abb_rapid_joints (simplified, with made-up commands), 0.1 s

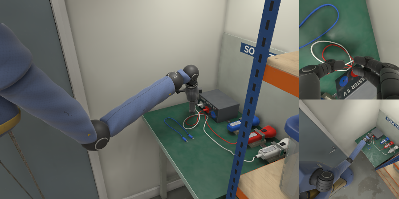R joints 26 -2 19 84 14 -88 -54, 919 -400 82, 37 6 -93, 86 36 36, 19, tips 0 -22 158, 15 20 160, -15 20 160. Torso joints 918. Base. Camera -78 -792 748, 71 49 -50, 54 -84 -5
MoveAbsJ [26.2,-2.0,19.2,83.6,13.7,-88.0,-53.6], v10, fine, tool0;
g_MoveTo 19.3;
Set_thumb [0.0,-21.7,158.4];
Set_index [15.2,20.1,160.3];
Set_middle [-15.2,20.3,160.3];
Set_torso [917.8];
Set_base [0.0,0.0,0.0];

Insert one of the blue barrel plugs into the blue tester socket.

MoveAbsJ [23.1,-4.9,23.0,89.4,19.5,-87.0,-47.2], v300, fine, tool0;
g_MoveTo 19.4;
Set_thumb [0.0,-21.8,158.9];
Set_index [15.2,19.9,160.1];
Set_middle [-15.2,20.4,160.2];
Set_base [-0.1,0.0,0.0];
